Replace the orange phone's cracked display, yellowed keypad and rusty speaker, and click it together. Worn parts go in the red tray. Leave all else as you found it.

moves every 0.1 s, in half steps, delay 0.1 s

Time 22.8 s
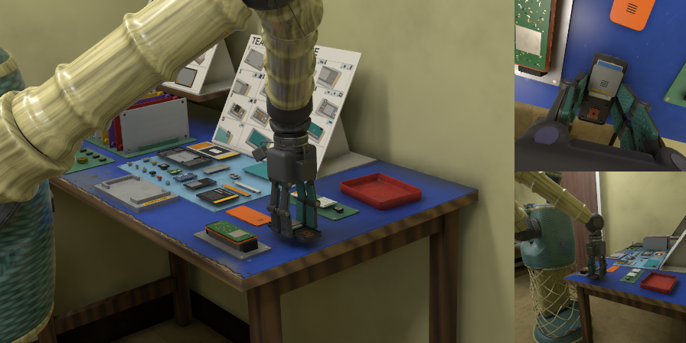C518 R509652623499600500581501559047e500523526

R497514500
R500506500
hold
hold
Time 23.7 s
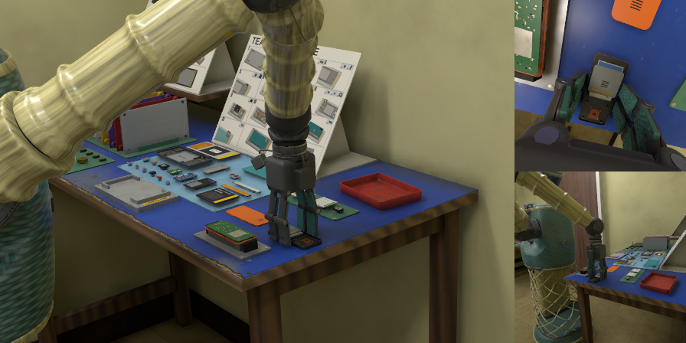C518 R509655623500600500581500559054e501524528

R500486500
R497468500
R480444498
R457432497500500500489e468456479
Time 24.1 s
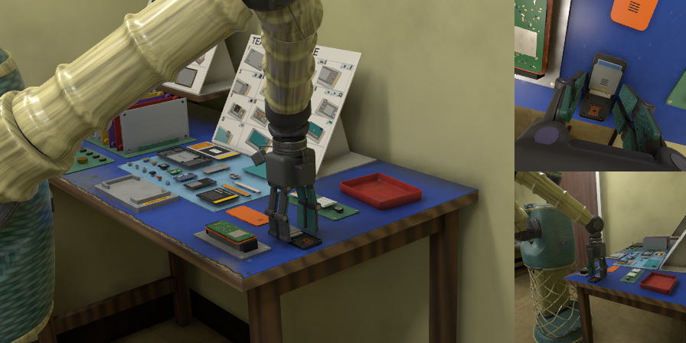C518 R508650623500600500581500559054e499521525

R426446496e463450491
R401470494
R396492493
R405504493
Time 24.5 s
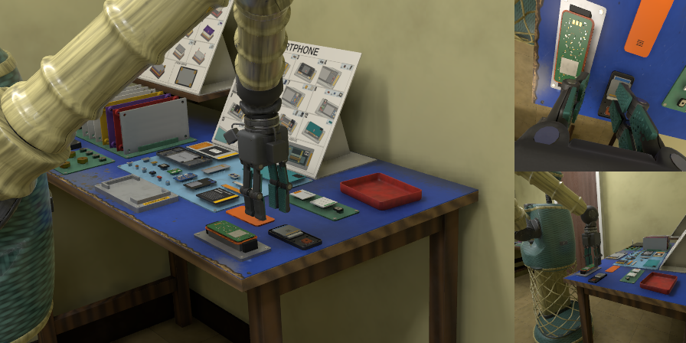C518 R491641622501600500581499559043e492511525

R435514495
R466518499
R489514501
hold
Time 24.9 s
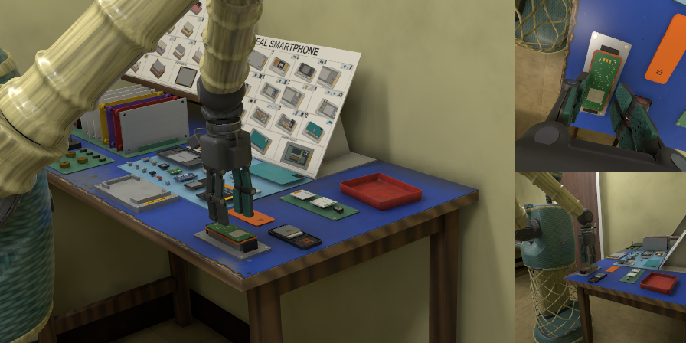C518 R479643621501600500581500559043e490509529

hold
hold
R500516500
R500528500
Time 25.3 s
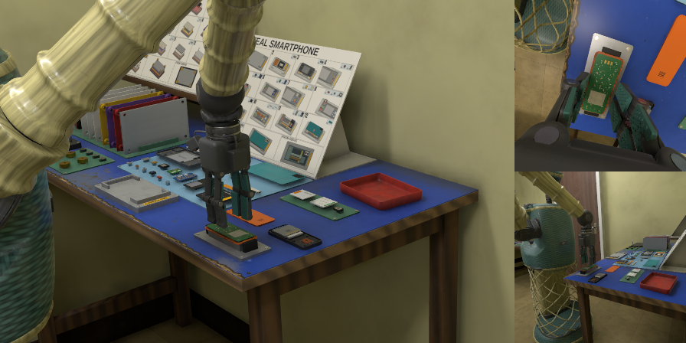C518 R479644622500600500581500559043e491510530

R499528501
R499522501
R499512499
hold
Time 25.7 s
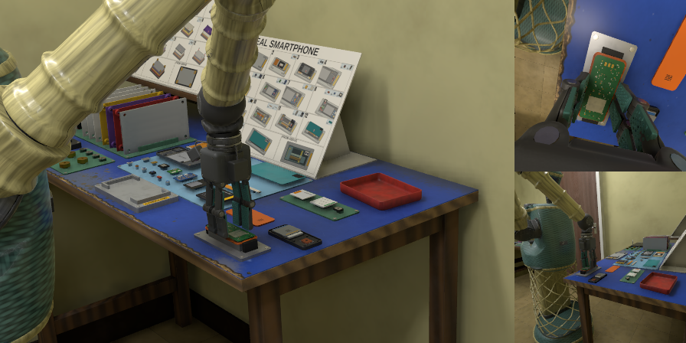C518 R479649622500600500581500559044e493512532

hold
R500504500500500500492
hold
hold
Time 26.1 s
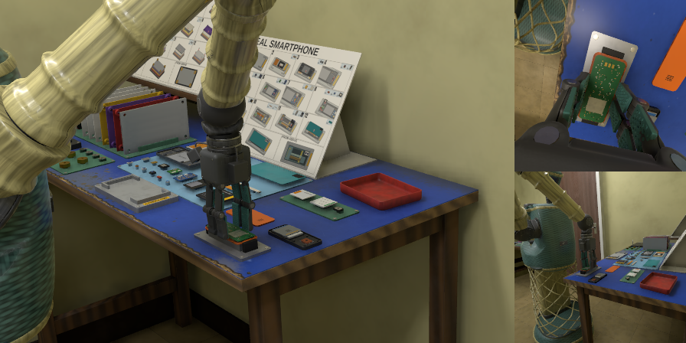C518 R479649622500600500581500559042e493512532

R500504500
R500500500
R500496500
R500492500e493490502
R500492500e493490502
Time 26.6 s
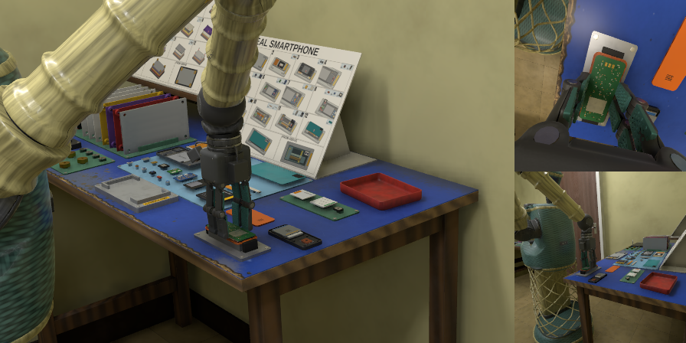C518 R479648621500600500581500559041e492511532

R500494500e496496499
R500494500e498498496
R500488500e497496495
R499482501e495494490
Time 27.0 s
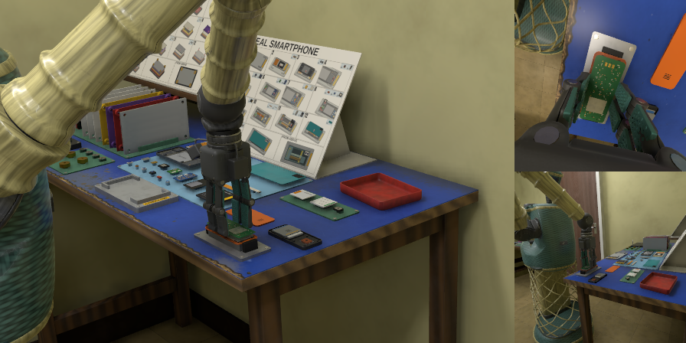C518 R479647621500600500581500559041e491510531

R522480506
R565486515
R596496522
R606506525
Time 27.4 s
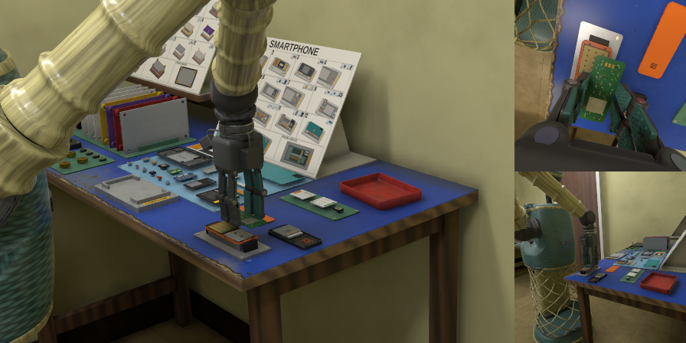C518 R491644624499600500581500559041e494514528

R591520525
R563540516
R535546509e517522526
R513534504
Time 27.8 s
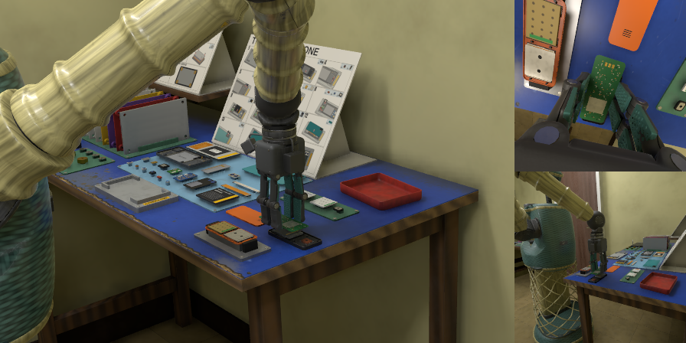C518 R506651627499600500581501559041e500522531

R501518501
hold
hold
hold
R499500501500500500510
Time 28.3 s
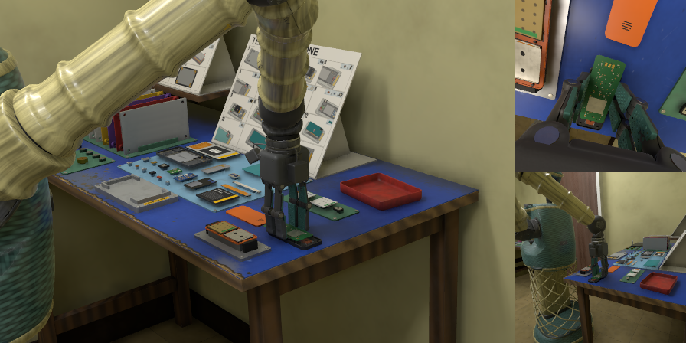C518 R506653627500600500581500559041e501522532

R499500501500500500504
R500494500501500501500
R500482497504500504500
R496464496512500508500
